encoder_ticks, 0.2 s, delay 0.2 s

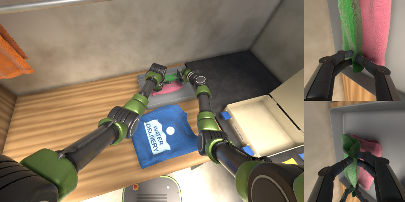R joints 5 25 64 68 -34 107, 781 -184 97, 53 27 -80, -71 -37 -59, 3, tips 0 -10 143, 12 10 145, -12 10 145. L joints -24 41 47 0 -87 28, 738 -26 85, 66 5 -75, -75 -6 -66, 3, tips 0 11 144, 12 -10 144, -12 -9 144. Torso joints 668. Base. Head 0 57. Camera 105 -1 860, 54 0 -84, 0 -100 0
2108,2327,2775,2824,1661,3267,3,0,-10,143,12,10,145,-12,10,145,1773,2514,2582,2043,1061,2372,3,0,11,144,12,-10,144,-12,-9,144,668,0,0,2048,2049,2701

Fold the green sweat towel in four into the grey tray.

2112,2299,2798,2773,1651,3310,0,0,7,134,12,-3,139,-12,-4,139,1767,2530,2531,2069,1039,2376,0,0,-8,134,12,2,139,-12,3,140,668,0,0,2048,2048,2700
